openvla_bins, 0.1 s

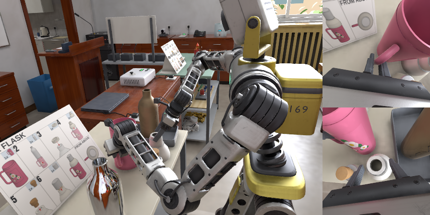R -19 120 1089, -52 77 38, 8 -40 91, 72. L -177 185 975, -28 53 80, 85 -26 46, 14. Base. Camera 1441, -6 -91 -40

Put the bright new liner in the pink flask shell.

128 128 128 128 128 128 74 128 128 128 128 128 128 1 128 128 128
